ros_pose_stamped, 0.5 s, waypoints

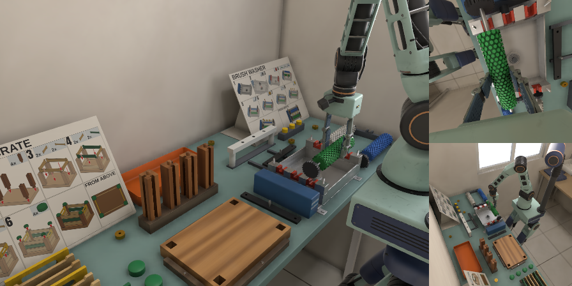R 287 -169 135, -1 -2 -100, 100 0 -1, 47. Base. Camera -110 820 654, 61 -66 -45, -73 -68 0
pose: {position: {x: 0.2870, y: -0.1692, z: 0.1347}, orientation: {x: 0.708, y: 0.706, z: -0.010, w: 0.006}}
gripper: {position: 0.0470}
base: {forward: 0.0000, left: 0.0000, turn_left: 0.000}

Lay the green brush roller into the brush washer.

pose: {position: {x: 0.2866, y: -0.1682, z: 0.1225}, orientation: {x: 0.709, y: 0.705, z: -0.005, w: 0.006}}
gripper: {position: 0.0377}
base: {forward: 0.0001, left: 0.0000, turn_left: 0.000}
